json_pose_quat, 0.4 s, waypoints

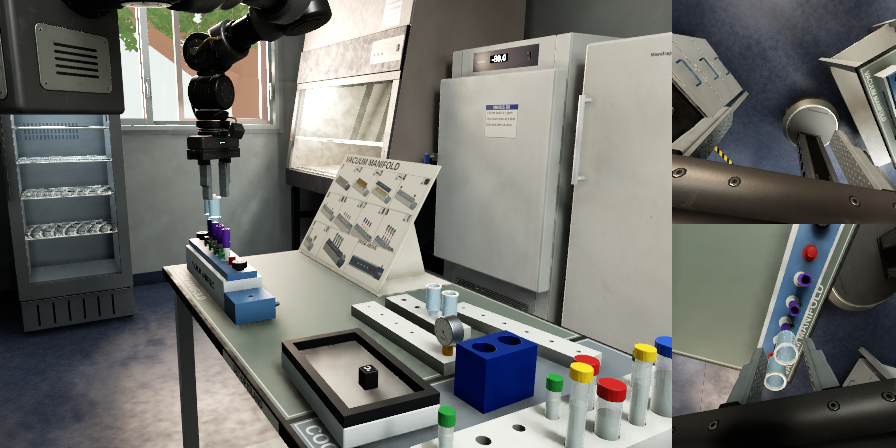R 500 -102 206, 0 0 -100, -97 25 0, 41. L 503 385 452, 0 0 -100, 0 -100 0, 110. Base. Camera -502 -669 362, 94 28 -20, 29 -96 0
{"right": {"position": [0.500, -0.102, 0.206], "rotation": [0.001, -0.614, 0.789, -0.002], "gripper": 0.041}, "left": {"position": [0.503, 0.385, 0.452], "rotation": [0.000, 1.000, 0.000, 0.000], "gripper": 0.110}, "base": [0.000, 0.000, 0.000]}

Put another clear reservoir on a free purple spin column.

{"right": {"position": [0.482, -0.181, 0.220], "rotation": [-0.002, -0.608, 0.794, -0.001], "gripper": 0.045}, "left": {"position": [0.503, 0.384, 0.452]}}
